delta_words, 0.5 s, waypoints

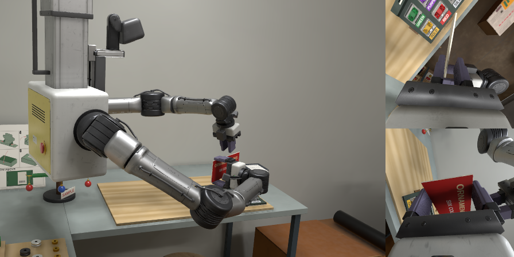R 131 501 1553, -81 0 59, 0 -100 0, 84. L 167 422 1610, 20 94 28, 81 0 -59, 22. Base. Camera 1493, 1 22 98, 100 -7 0

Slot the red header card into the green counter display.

R away 1 tipaway 0 close 3 L away 1 tipaway 0 B500500479
